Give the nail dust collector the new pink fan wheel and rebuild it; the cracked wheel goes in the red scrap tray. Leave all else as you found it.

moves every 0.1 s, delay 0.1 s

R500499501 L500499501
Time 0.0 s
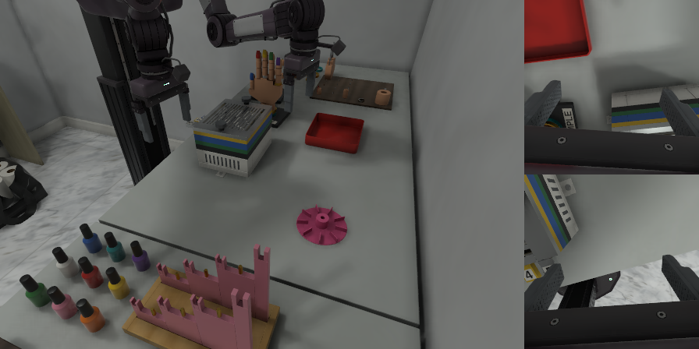C538 R443590406500600500445500416110e382494375 L524588439500600500445500416110e468556506

R499495501 L500495502498500498500
R499487501 L500488502496500494500
R499482502 L500481502494500490500
R500481503 L501475502491500487500
R500481502e499490500 L502472502490500486500
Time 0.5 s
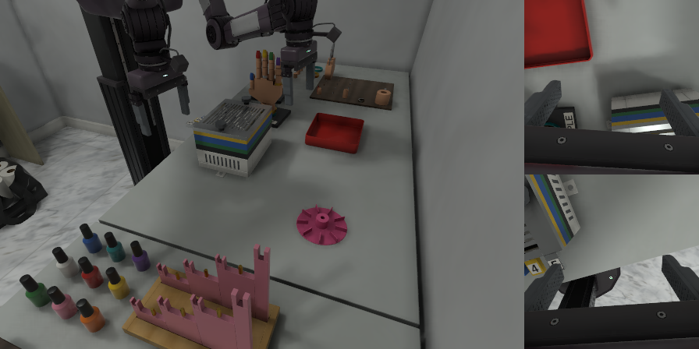C538 R443583406500600500445500416110e380492375 L524580439514599491445500416110e466560511

R500481501e502486502 L501471502490500485500
R500482501e502485502 L501471501490500485500
R500483501e501485502 L502471501490500486500
R499487501e500486502 L502471501490500486500
Re501493501 L502471501491500485500
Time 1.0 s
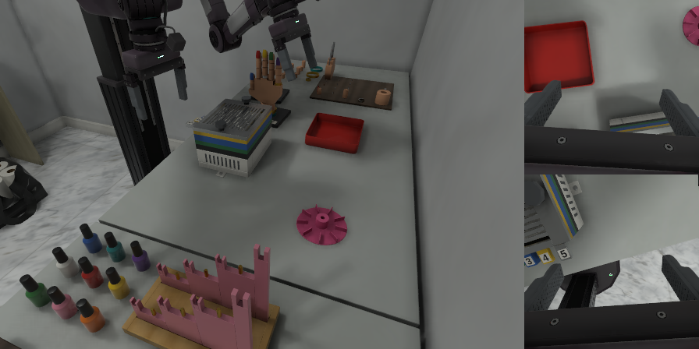C538 R443575406500600500445500416110e379484376 L525564439540587473445499416110e468563522

L503470500491500485500
L503469499490500485500
L503470499490500486500
R500499502 L503470500490500486500
L501474500492500487500
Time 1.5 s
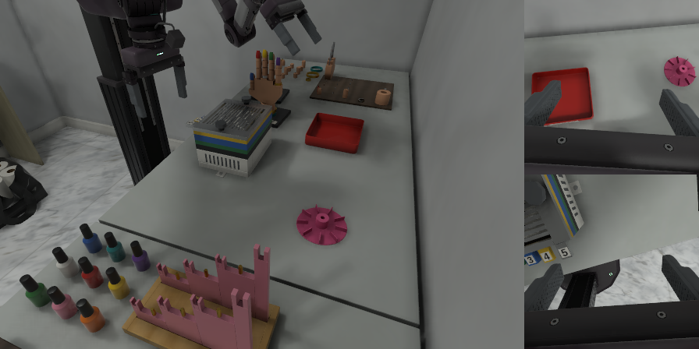C538 R443574406500600500445500416110e379484376 L527548438562567459445500416110e482559536

L501480501494500490500
L501487501496501494500
hold
hold
hold
